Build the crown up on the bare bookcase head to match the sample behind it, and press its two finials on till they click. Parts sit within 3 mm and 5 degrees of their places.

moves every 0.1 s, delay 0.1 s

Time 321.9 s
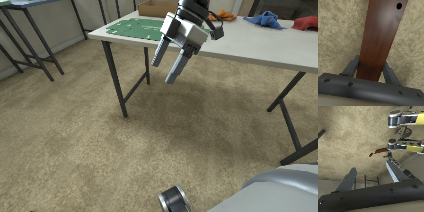C546 R499555331457588481541500409080e588504312 L394721219500600500591500540060e407597201 E476546

R500479500e500479500 L499479500e499479499
R500480500e500480500 L500479500e498479499
R500480500e500480500 L500480499e499480499
R500481500e500481500 L500480501e500480500
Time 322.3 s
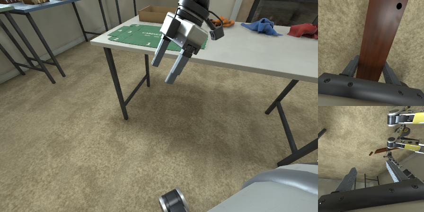C546 R499555331457588481541500409080e588504311 L394721218500600500592500540060e407597201 E476546

R500481500e500481500 L500480500e501480500
R501480500e500480500 L499479500e499479499
R501480500e500480500 L500479500e498479499
R500481500e500481500 L500480500e500480500
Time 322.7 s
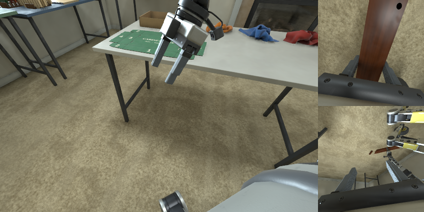C546 R499555331457588481541500409080e588504311 L394721219500600500592500540060e407597201 E476546

R500480500e500480500 L500479500e500480500
R500479500e500479500 L500479500e499479499
R500481500e500480500 L499480500e500480500
R500482500e500481500 L499480500e500480500
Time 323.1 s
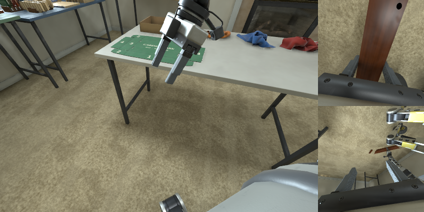C546 R499555331457588481541500409080e588504311 L394721219500600500592500540060e408597201 E476546

R500480500e500480500 L500479500e498478499
R500479500e500480500 L500479500e499479499
R500480500e500480500 L500479500e500479499
R501480500e500480500 L500479500e499479499
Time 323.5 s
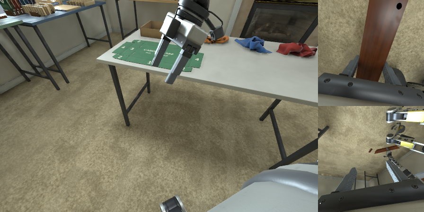C546 R499555331457588481541500409080e588504312 L394721219500600500592500540060e408597201 E476546

R501481500e500480500 L500480500e500480500
R500480500e500480500 L499479500e499479499
R500480500e500480500 L500479500e499479499
R500482500e500481501 L500482500e502482502
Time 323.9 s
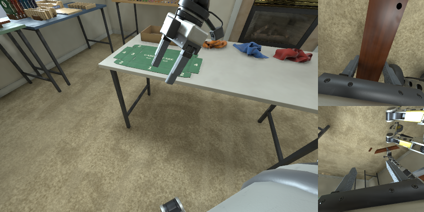C546 R499555331457588481541500409080e588504311 L394721219500600500592500540060e407597201 E476546

R500486500e500482501 L500486500e508486506
R500490500e500486501 L499489501e507489506
R500494500e500492500 L500493500e504494504
L500497500e501498501
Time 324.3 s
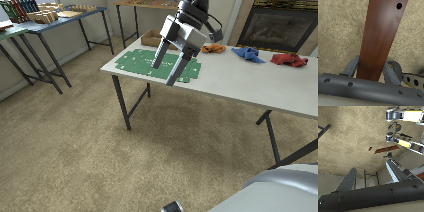C546 R499557331457588481541500409080e588506312 L394723219500600500592500540060e410600203 E476546

Le499500499
hold
hold
hold
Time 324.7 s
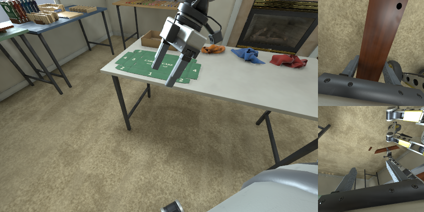C546 R499557331457588481541500409080e588506312 L394723219500600500592500540060e411600203 E476546

L498495504
L497490510
L496483518
L495477525
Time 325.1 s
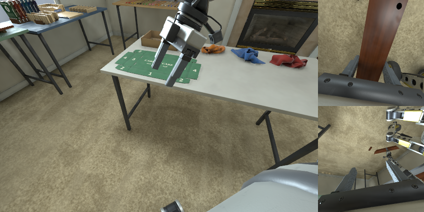C546 R499557331457588481541500409080e588506312 L393720223500600500592500540060e406597202 E476546

L493472531
L492469535501499500500
L491467536
L492466536
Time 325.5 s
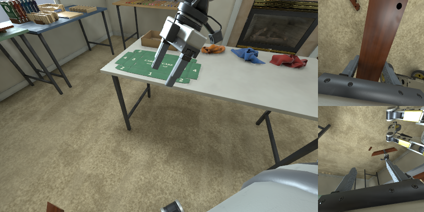C546 R499557331457588481541500409080e588506312 L390707237500600500591500541060e397590201 E476546

L494465534
L496463531
L498460527
L499458524
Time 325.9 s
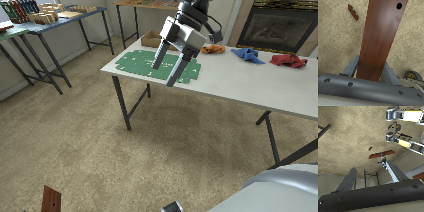C546 R499557331457588481541500409080e588506312 L388690251500600500591500541060e390583201 E476546

L500456522
L502456521
L502455521
L502455521
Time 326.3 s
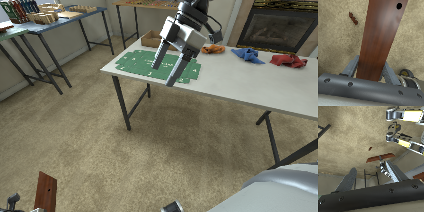C546 R499557331457588481541500409080e588506312 L388671260500600500591500541060e384575201 E476546

L501455521
L501455521
L502455521
L502456521
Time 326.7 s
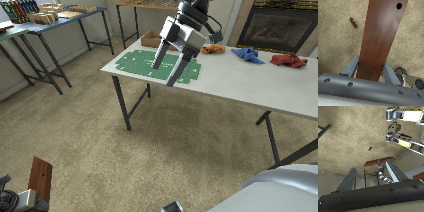C546 R499557331457588481541500409080e588506312 L389652269500600500591500541060e380570203 E476546

L501455522
L502455521
L502455521
L502455520500498500500
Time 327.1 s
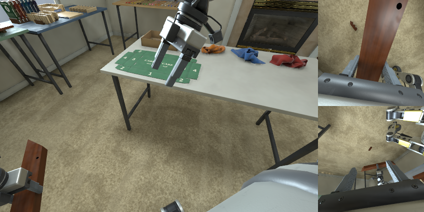C546 R499557331457588481541500409080e588506312 L390632279500600500591500541060e378567208 E476546

L502454518500495500500
L503454516501494500500
L503453516501492500500
L502453515500490500500
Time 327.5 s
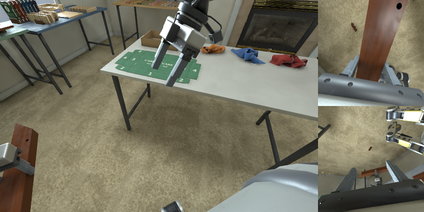C546 R499557331457588481541500409080e588506312 L391612286500600500587500550060e377564215 E476546

L502453514500490500500e497488521
L503453514500490500500e495480521
L503453514500490500500e494472521
L503454514501490500500e494466518
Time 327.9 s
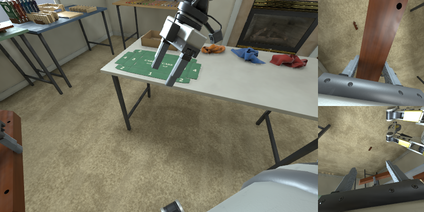C546 R499557330457588481541500409080e588506312 L392591292500600500578500563060e375555225 E476546

L503456512501489500500e496468516
L503459511500488500500e498471514
L504466508500487500500e500476513
L505473505501485500500e500479508
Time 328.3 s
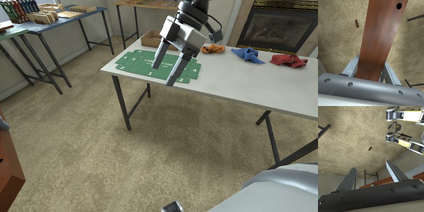C546 R499557331457588481541500409080e588506312 L393574297500600500565500576060e374543231 E476546

L505479502501484500500e500482505
L505481501500483500500e500482504
L506482501500483500500e500484503
Re500499500 L506482501500483500500e501484503
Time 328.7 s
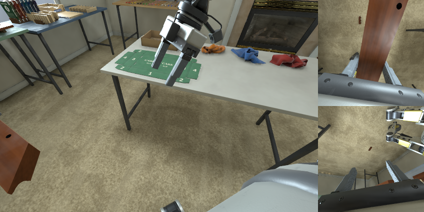C546 R499557330457588481541500409080e588506312 L396566298500600500542500591060e374535233 E476546

L506482500500483500500e501484502
L506482500500483500500e502481503
L507482501500483500500e502482502
L506482501500483500500e503481503
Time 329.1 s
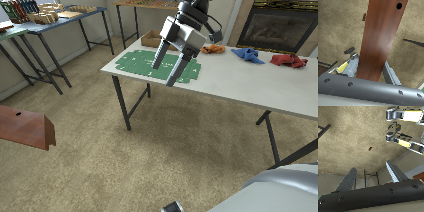C546 R499557330457588481541500409080e588506312 L398558298500600500517500599060e375527234 E476546

L505483501500484500500e503481501
L504486500500486500500e502484498
L504490500500491500500e502488499
L502493500500495500500e502492501
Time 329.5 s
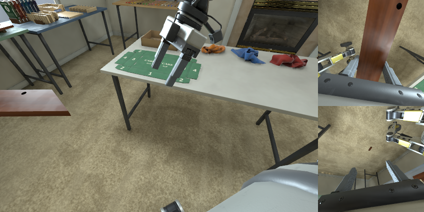C546 R499557330457588481541500409080e588506312 L400553298500600500496500600060e376520234 E476546

L501496500500497500500e501496500
Le500498499
hold
hold
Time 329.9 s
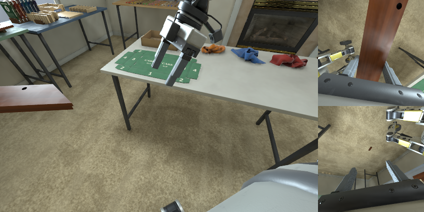C546 R499557331457588481541500409080e588506312 L400552298500600500493500600060e376519234 E476546

hold
B501500502
B503500507
B505500513
B506500518
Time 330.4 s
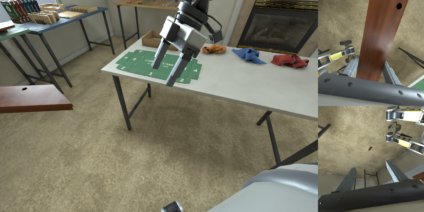C546 R499557331457588481541500409080e588506313 L400552298500600500493500600060e376519233 E476546

B508500523
B510500528
B512501533
B514501537
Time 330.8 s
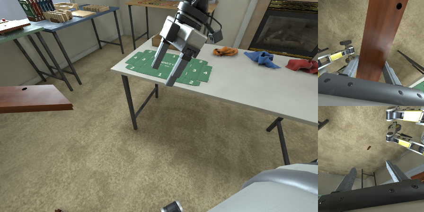C546 R499557330457588481541500409080e587506314 L400552298500600500493500600060e376520233 E476546

L499498499 B515500542
B517500547
R500500500 B518501551
B520501555
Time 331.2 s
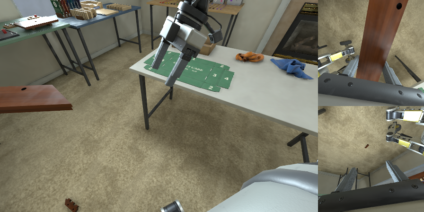C546 R499557331457588481541500409080e586506314 L400552298500600500493500600060e375519232 E476546

B521501558
B523501562
B524502566
R499500500 B525502569
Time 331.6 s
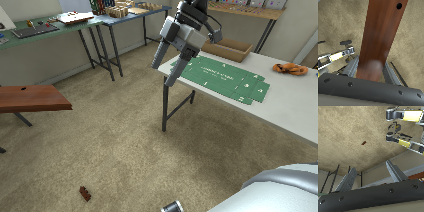C546 R498557331457588481541500409080e585506315 L400552298500600500493500600060e375519232 E476546

B526502572
L500499499 B527502575
B527502577
L500499500500499500500 B528502579
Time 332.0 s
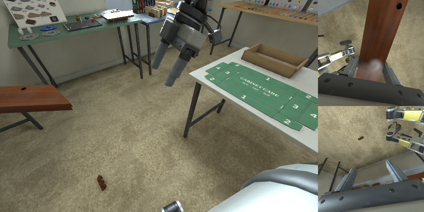C546 R498557331457588481541500409080e585506316 L400552298500600500493500600060e375520231 E476546

R500499499 B529502580
L500499500 B530502582
B530502583
B530502584
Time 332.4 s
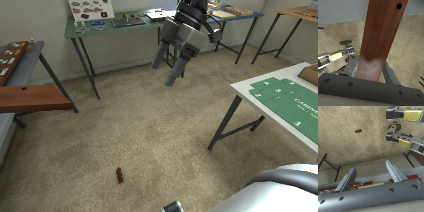C546 R498557330457588481541500409080e584506316 L400552298500600500492500600060e375520231 E476546

B531503585
R500500500 B531503585
B531502585
B530502585
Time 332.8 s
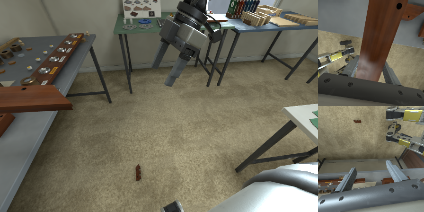C546 R498557330457588481541500409080e584506316 L400552298500600500492500600060e375520231 E476546

B530503584
B530503582
B529502581
B528502579
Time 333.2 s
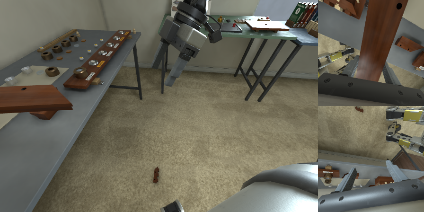C546 R498557331457588481541500409080e585506316 L400552298500600500492500600060e375520231 E476546

B528502577
B527502575
B526502573
B525501570
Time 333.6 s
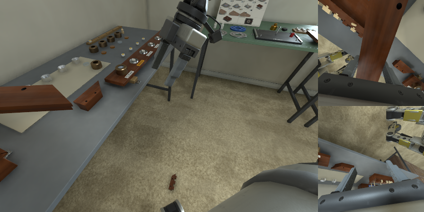C546 R498557330457588481541500409080e585506315 L400552298500600500492500600060e375520231 E476546

B524501567
R501500500 B523501563
B522501559
B520501556
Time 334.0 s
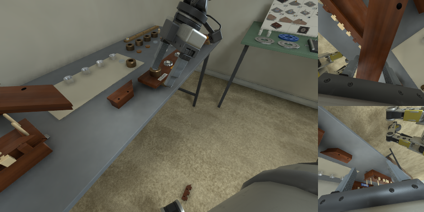C546 R498557331457588481541500409080e586506315 L400552298500600500492500600060e375520232 E476546

B518501552
B517501548
L501498500 B516501543
B514501539
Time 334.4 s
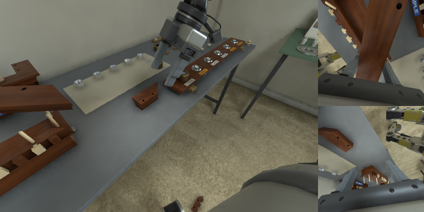C546 R498557331457588481541500409080e586506314 L400552298500600500492500600060e376520232 E476546

B512500534
B511500529
R501500500 B509500524
R501500500 L500499501 B507500519
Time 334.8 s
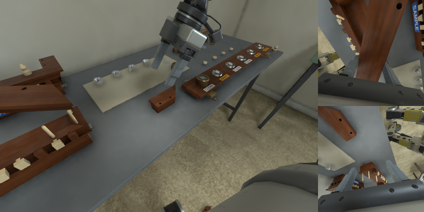C546 R498557331457588481541500409080e587506313 L400552298500600500492500600060e376519233 E476546

B505500514
L501498500500501501500 B503500508
R501500500 L501499500 B501500504
B500500507
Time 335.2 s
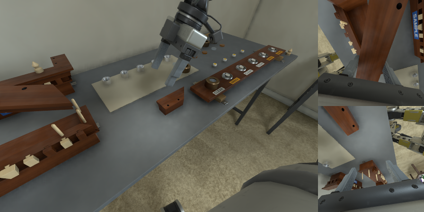C546 R499557331457588481541500409080e588506312 L400552298499600500493500600060e376519234 E476546

B500500518
B500500532
L499499499 B500500544
R499500499 B500500555
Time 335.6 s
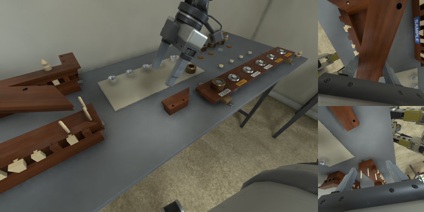C546 R499557331457588481541500409080e587506313 L400552298499600500493500600060e376519231 E476546

B500500563
R499500500 B500500569
L500498499 B500500572
B500500573
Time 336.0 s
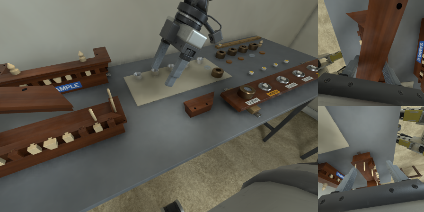C546 R498557331457588481541500409080e585506314 L400552298499600500493500600060e376519230 E476546

B500500570
B500500565
B500500557
B500500547
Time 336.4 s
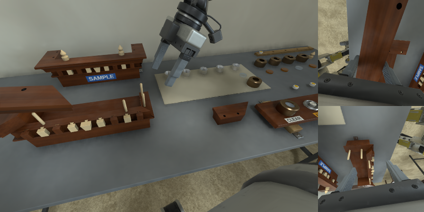C546 R498557331457588481541500409080e586506314 L400552298499600500493500600060e376519231 E476546

B500500535
L501499501 B500500522
R501499500 B500500509
R502499500 L501499501
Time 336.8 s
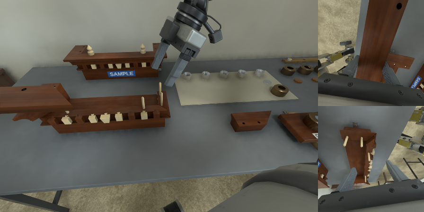C546 R498557331457588481541500409080e588506312 L400552298499600500493500600060e376519234 E476546

hold
hold
hold
R504500501 L505500502
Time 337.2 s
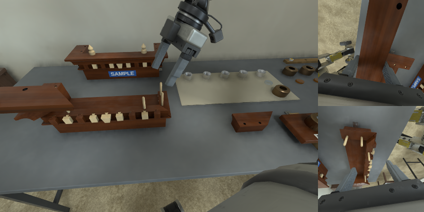C546 R499556331457588481541500409080e588506312 L400552298499600500493500600060e376519234 E476546

R508500503 L512501505e503494505
R514500506 L523504509e506490510
R520500509 L531506512e509492518
R526500512 L538508515
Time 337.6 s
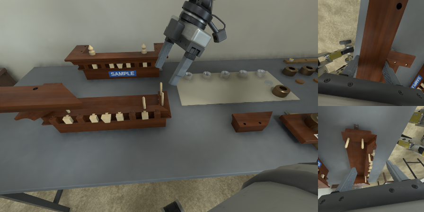C546 R503556332457588481541500409080e592508310 L408554301499600500493500600060e379517239 E476546

R531500514e517518493 L542509517
R533500515e516519493 L544509517
R532500515 L545509518
R528500512 L544510518
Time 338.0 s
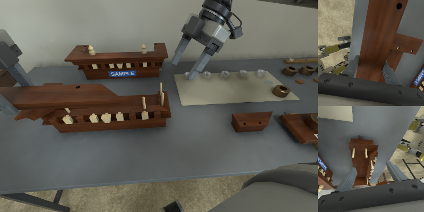C546 R517556339457588481541500409080e599516306 L426558308499600499493500600060e386516253 E476546

R523500510 L544510517
R515500507 L543509517
R509500504 L541509517501500499500
R504500502 L535510514
